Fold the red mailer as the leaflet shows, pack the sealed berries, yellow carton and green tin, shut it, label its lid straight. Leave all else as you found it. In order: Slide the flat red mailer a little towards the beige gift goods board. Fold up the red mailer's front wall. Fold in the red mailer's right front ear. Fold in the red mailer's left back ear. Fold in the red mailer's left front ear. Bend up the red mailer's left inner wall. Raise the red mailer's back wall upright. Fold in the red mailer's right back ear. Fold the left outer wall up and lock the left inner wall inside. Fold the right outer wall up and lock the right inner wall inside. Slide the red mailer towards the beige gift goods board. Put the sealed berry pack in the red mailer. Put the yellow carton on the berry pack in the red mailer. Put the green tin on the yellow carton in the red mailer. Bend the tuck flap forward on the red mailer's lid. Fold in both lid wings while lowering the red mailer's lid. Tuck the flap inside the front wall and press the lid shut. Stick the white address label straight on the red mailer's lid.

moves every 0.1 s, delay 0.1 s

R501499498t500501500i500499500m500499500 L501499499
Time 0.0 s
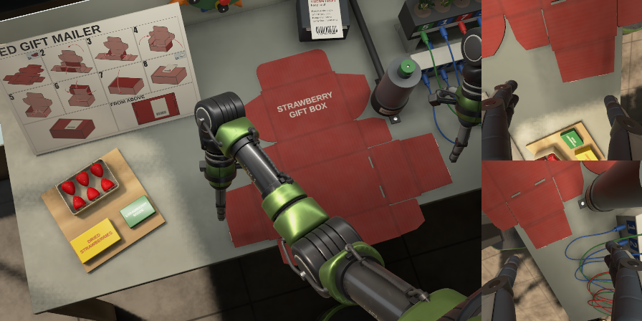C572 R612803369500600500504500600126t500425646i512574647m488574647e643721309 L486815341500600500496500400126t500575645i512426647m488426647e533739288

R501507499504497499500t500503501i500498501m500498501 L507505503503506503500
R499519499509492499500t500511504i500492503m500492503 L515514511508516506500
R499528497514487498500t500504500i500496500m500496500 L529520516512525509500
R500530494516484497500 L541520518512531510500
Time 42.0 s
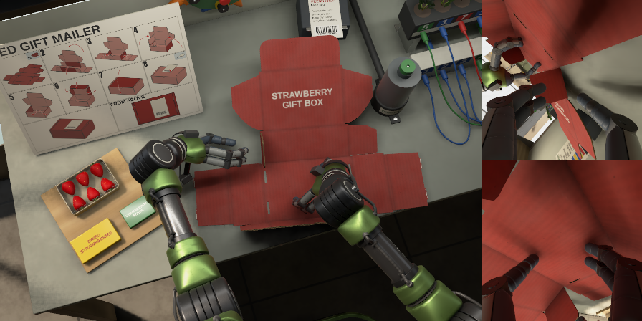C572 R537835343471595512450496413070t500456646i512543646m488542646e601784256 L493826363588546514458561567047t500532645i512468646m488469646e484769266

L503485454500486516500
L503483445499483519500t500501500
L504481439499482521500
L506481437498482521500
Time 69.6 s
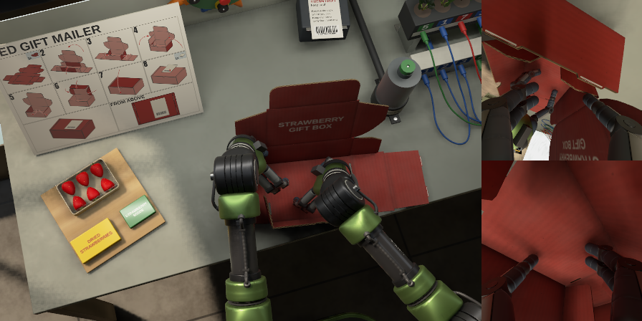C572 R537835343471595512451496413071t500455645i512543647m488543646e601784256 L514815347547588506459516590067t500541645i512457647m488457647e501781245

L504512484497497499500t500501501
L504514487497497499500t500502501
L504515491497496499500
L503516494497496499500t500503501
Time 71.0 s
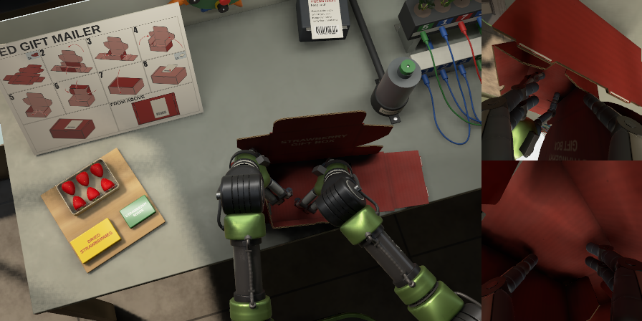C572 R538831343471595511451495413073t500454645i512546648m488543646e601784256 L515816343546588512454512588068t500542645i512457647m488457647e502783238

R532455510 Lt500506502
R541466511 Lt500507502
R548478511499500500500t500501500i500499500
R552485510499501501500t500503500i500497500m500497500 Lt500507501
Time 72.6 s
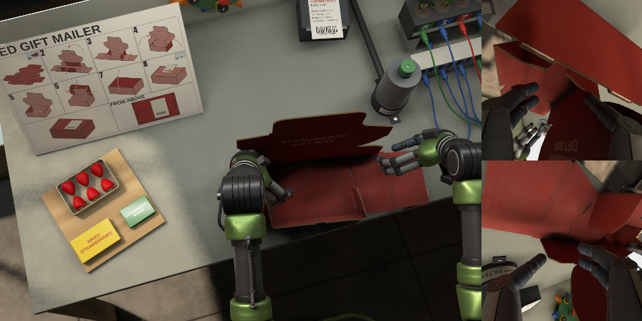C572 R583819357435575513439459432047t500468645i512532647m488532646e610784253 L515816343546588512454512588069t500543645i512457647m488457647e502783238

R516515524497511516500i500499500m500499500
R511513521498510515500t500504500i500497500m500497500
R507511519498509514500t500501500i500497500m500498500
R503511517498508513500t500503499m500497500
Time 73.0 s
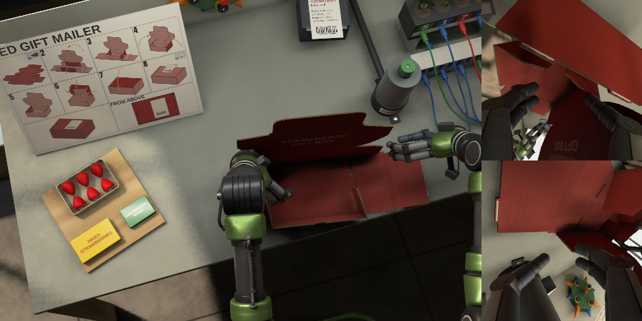C572 R589824366423560521441444442035t500475645i512527646m488527646e612784259 L515816343546588512454512588069t500543645i512457647m488457647e502783238

R500510515498508513500t500509498i500493499m500493499 Lt500510501
R497510514497507514500t500503501i500496501m500496501
R493510514497508516500t500501501i500496500m500497500
R487510514497506516500i500500501m500500501
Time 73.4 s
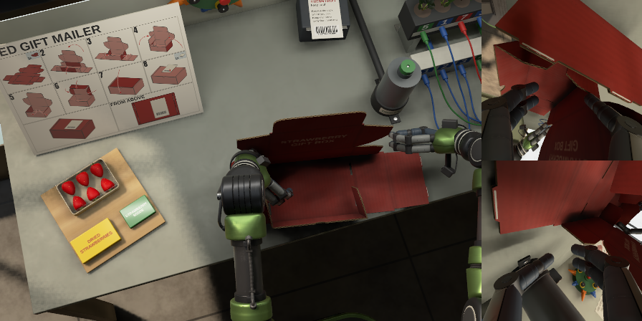C572 R589826370417550526445435447024t500480644i512522646m488522646e612783262 L515816343546588512454512588069t500544645i512457647m488457647e502783238

R474509511497494512500t500506498i500495499m500495499
R463508507500482507500t500500501i500499500m500498500
R467505503510479501500t500499501
R480503499522484499500t500495501i500503500m500503500
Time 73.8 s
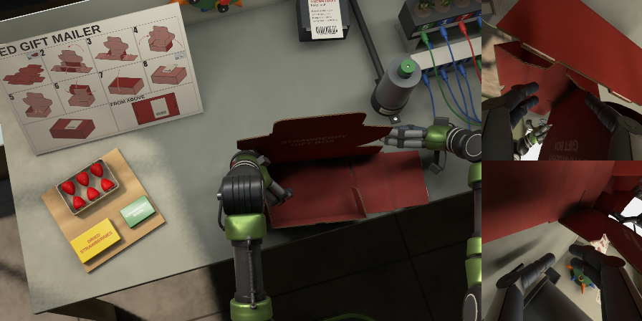C572 R580829374409537519459426446021t500481645i512519646m488520646e613781271 L515816343546588512454512588070t500544646i512457647m488457647e502783238

R493502495529490498500t500496500i500504500m500504500
R500501492531492498500t500496500i500504500
R503501490523491497500t500496500i500506500m500504500 Lt500511501
R504501488514489496500t500496500i500507500m500504500
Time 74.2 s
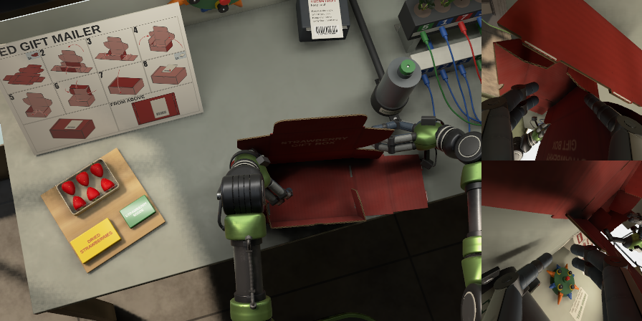C572 R577829372407534517466448422030t500476646i512523646m488523646e613783265 L515816343546588512454512588070t500544646i512457647m488457647e502783238

R502501485507487495500t500495500i500508500m500505500 Lt500510500
R498501482503486494500t500496500i500507500
R491501480502484493500t500496500i500508500m500504500
R485500479502484493500t500496500i500507500m500504500
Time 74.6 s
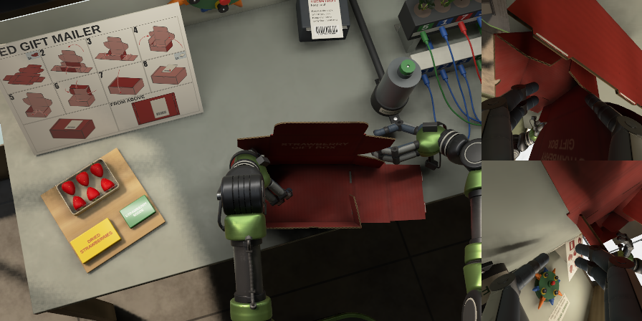C572 R578830367408538507476457413042t500471646i512530646m488528646e613783265 L515816343546588512454512588071t500545645i512457647m488457647e502783238

R477500480503483493500 Lt500508501
R472499483503484494500i500503500
R467499488503486494500i500501500 Lt500506501
R466499493503488495500t500502500i500498500m500498500
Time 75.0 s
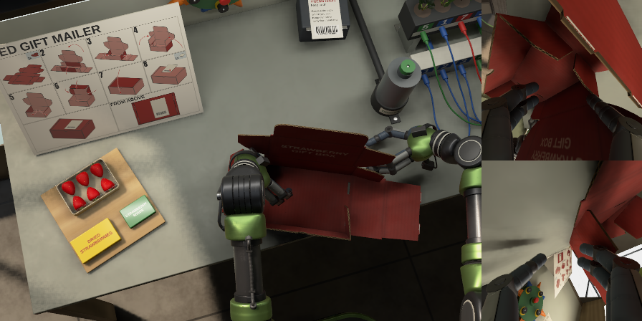C572 R571830360411545492489461409049t500468646i512535646m488531646e611783265 L515816343545588512453512588073t500547645i512457647m488457647e502783238

R470499496502490497500i500496500 Lt500505501
R475499498501493499500t500505500i500496500m500496500 Lt500504501
R481499499500495500500i500496500m500496500
R485499500500497501500t500505500i500496500m500496500 Lt500503501
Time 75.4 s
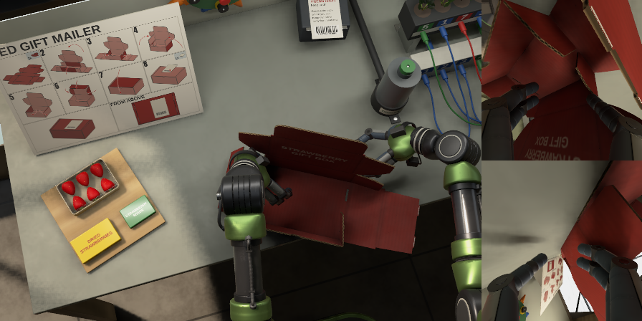C572 R562829359414548484497463407044t500470646i512532646m488529646e610782267 L514816343545588512453512588073t500547645i512457647m488457647e502783238

R489499501i500496500m500496500 Lt500502501
R492500503t500505500i500496500m500496500
R494500503i500496501m500496501 Lt500501501
R495500504499500500500t500505500i500496501m500496501
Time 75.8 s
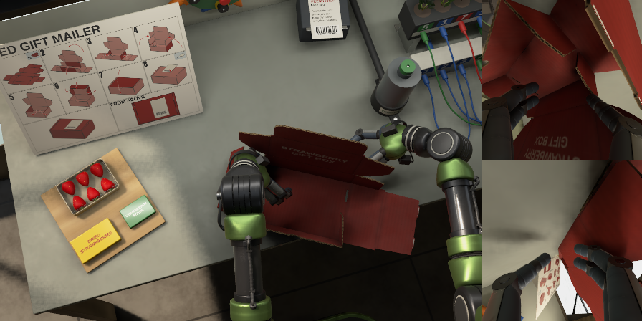C572 R558829359414548481500463407033t500475646i512526646m488524646e609782268 L514816343545588512453512588073t500547645i512457647m488457647e502783238

R497500504t500503500i500495500m500496500 Lt500501502
R498500504t500501500i500499500m500499500 Lt500500502
Rt500505499i500496499m500496499
Rt500507498i500495499m500495499 Lt500500501
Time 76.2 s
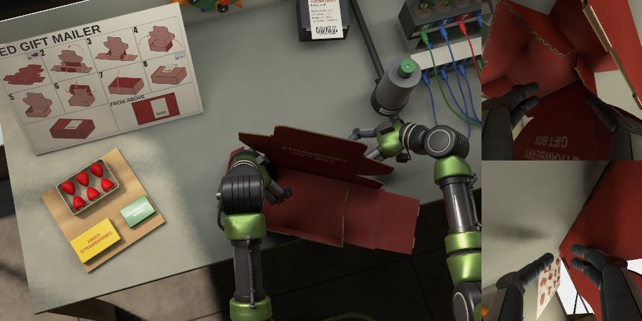C572 R557829360414547481500463407025t500479646i512522647m488521647e609782270 L514816343545588512453512588072t500546646i512457647m488457647e502783238

R500501498t500504499i500496499m500496499 Lt500500501
R501501496t500496500i500501500m500502500
R502501495t500490501i500506500m500507500 Lt500499501
R504500496501500500500t500493501i500504501m500505501
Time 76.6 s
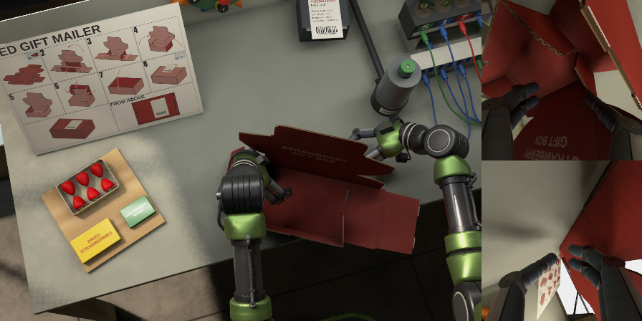C572 R557829360414547481500463407018t500483644i512519646m488517646e609782269 L514816344545588513453511588071t500545646i512457647m488457647e502783238

R506500497t500492501i500507501m500508501
R508500499i500504500m500505500
R511501501500502500500t500493500i500507500m500508500
R516501504500504499500t500497500i500503500m500503500 Lt500499501
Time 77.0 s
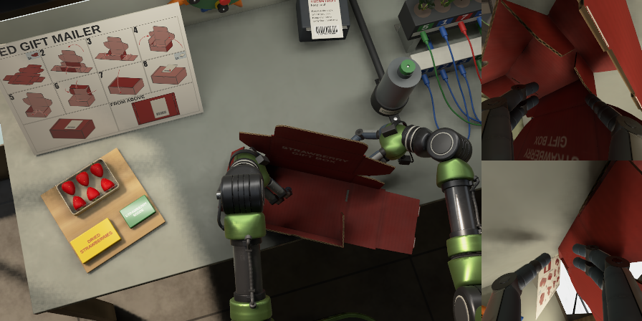C572 R559829359414548481500463407035t500473646i512525647m488525647e609782268 L514816344545588512453512588071t500545646i512457647m488457647e502783238

R525502505499506500500t500496500i500505500m500504500
R534502505499507500500i500503500 Lt500499500
R541500499499505501500
R542497494499504501500 Lt500499501
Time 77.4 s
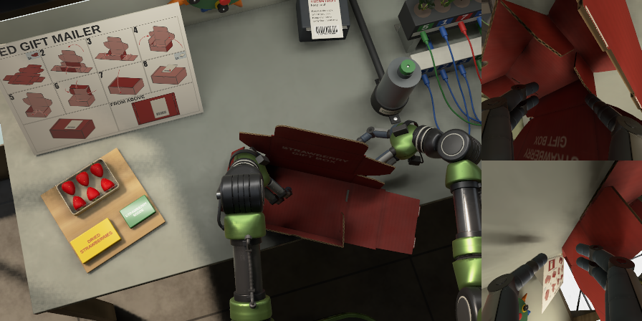C572 R566829360413548486495463407044t500469646i512530647m488530647e611782267 L514816344545588512454512588071t500545646i512457647m488457647e502783238

R531497493
Lt500499501
hold
Lt500498501
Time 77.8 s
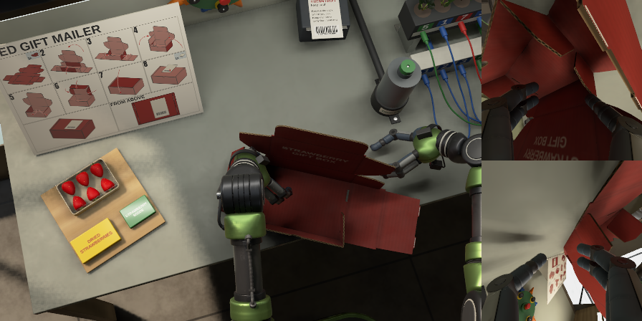C572 R577829358412547489492462408046t500468646i512531647m488531647e613783264 L515816344545588512454512588071t500545645i512457647m488457647e502783238

hold
hold
Lt500499502
hold
hold
R499500501
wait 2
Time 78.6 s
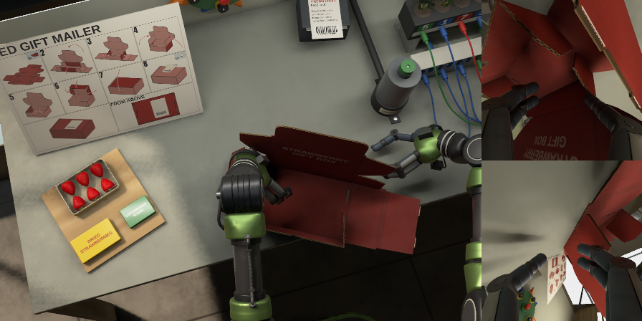C572 R577829358412547488492462408046t500468646i512531647m488531647e613783264 L514816344546588512454512588069t500544646i512457647m488457647e502783238

hold
R509495490503504496500t500501500i500499500m500499500
R517489479506507493500t500505499i500496499m500496499 Lt500500501
R521486468509510491500t500503500i500497500m500497500
R518485462510511490500t500505499i500496499m500496499 Lt500501501
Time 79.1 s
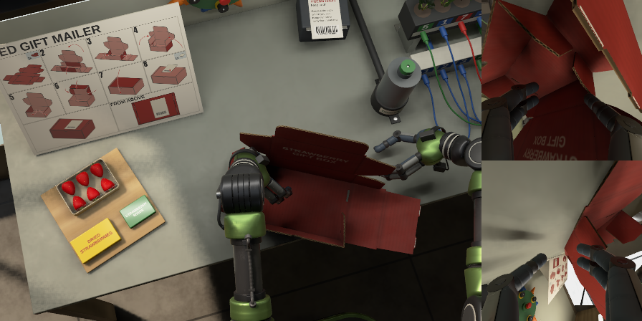C572 R579828356414550492488464407044t500469645i512530646m488530647e612784260 L514816344546588512454512588069t500543646i512457647m488457647e502783238

R512487459509511490500t500502500i500498500m500498500
R505490460508510491500t500504500i500497500m500497500 Lt500501501
R495496472t500509498i500493499m500493499
R486501486503503497500t500503500i500496500m500496500
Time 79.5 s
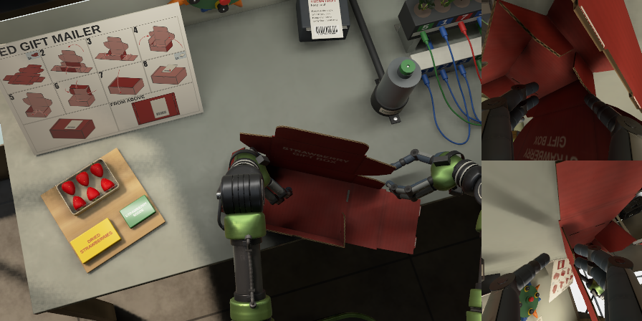C572 R584823342421560510471478407034t500474645i512526646m488526646e608784234 L515816344546588512454512588070t500544646i512457647m488457647e502783238

R481505499i500500501m500500501
R478506504t500504500i500497500m500497500
R478507505t500499500i500500501m500500501
R479506504t500506499i500494499m500494499
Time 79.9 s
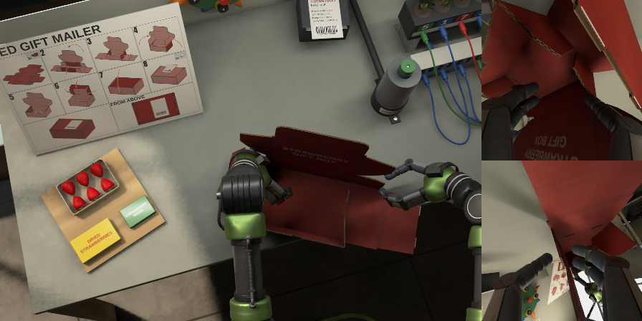C572 R579824341422561512470480407026t500479645i512522646m488522646e609784233 L515816344546588512454512588070t500544645i512457647m488457647e502783238

R484504503t500499501i500498500m500498500 Lt500501501
R491503502t500504499i500496499m500496499
Rt500498501i500500501m500500501
Rt500502501i500497501m500497501
